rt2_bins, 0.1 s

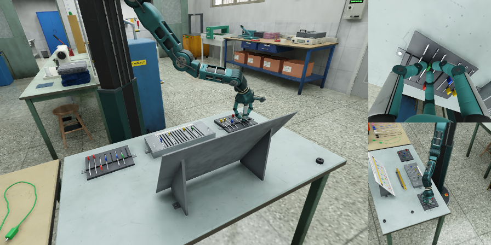R 571 77 859, 0 -1 -100, -74 -67 0, 15, tips 0 -16 153, 13 8 152, -14 8 153. Base. Camera 568 -937 1375, -28 83 -48, 96 28 -6

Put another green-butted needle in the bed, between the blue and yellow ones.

0 128 128 128 128 128 128 231 128 128 128 128 128 128 128 128 128 128 128 128
